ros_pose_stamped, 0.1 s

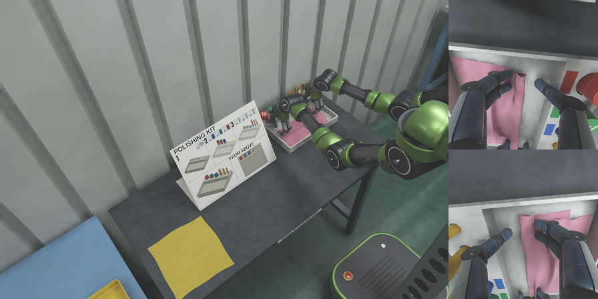R 734 -92 890, -1 0 -100, -100 -1 1, 36, tips 0 -27 146, 12 26 147, -12 26 147. L 731 113 889, 0 0 -100, 100 1 0, 36, tips 0 27 145, 12 -26 147, -12 -26 146. Base. Camera -175 963 2321, 53 -32 -78, -59 -80 -8
right_pose: {position: {x: 0.7338, y: -0.0915, z: 0.8900}, orientation: {x: 0.711, y: -0.703, z: -0.001, w: 0.003}}
right_gripper: {position: 0.0356}
right_thumb: {thumb_x: 0.0000, thumb_y: -0.0268, thumb_z: 0.1455}
right_index: {index_x: 0.0115, index_y: 0.0260, index_z: 0.1465}
right_middle: {middle_x: -0.0115, middle_y: 0.0259, middle_z: 0.1469}
left_pose: {position: {x: 0.7310, y: 0.1126, z: 0.8891}, orientation: {x: -0.704, y: -0.710, z: -0.002, w: 0.000}}
left_gripper: {position: 0.0357}
left_thumb: {thumb_x: 0.0000, thumb_y: 0.0271, thumb_z: 0.1453}
left_index: {index_x: 0.0115, index_y: -0.0255, index_z: 0.1466}
left_middle: {middle_x: -0.0115, middle_y: -0.0260, middle_z: 0.1463}
base: {forward: 0.0000, left: 0.0000, turn_left: 0.000}

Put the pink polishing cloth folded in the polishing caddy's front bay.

right_pose: {position: {x: 0.7310, y: -0.0915, z: 0.9008}, orientation: {x: 0.711, y: -0.703, z: -0.001, w: 0.003}}
right_gripper: {position: 0.0423}
right_thumb: {thumb_x: 0.0000, thumb_y: -0.0318, thumb_z: 0.1455}
right_index: {index_x: 0.0115, index_y: 0.0300, index_z: 0.1465}
right_middle: {middle_x: -0.0115, middle_y: 0.0299, middle_z: 0.1469}
left_pose: {position: {x: 0.7291, y: 0.1122, z: 0.8990}, orientation: {x: -0.704, y: -0.710, z: -0.002, w: 0.000}}
left_gripper: {position: 0.0420}
left_thumb: {thumb_x: 0.0000, thumb_y: 0.0311, thumb_z: 0.1453}
left_index: {index_x: 0.0115, index_y: -0.0305, index_z: 0.1466}
left_middle: {middle_x: -0.0115, middle_y: -0.0300, middle_z: 0.1463}
base: {forward: 0.0001, left: 0.0002, turn_left: 0.000}
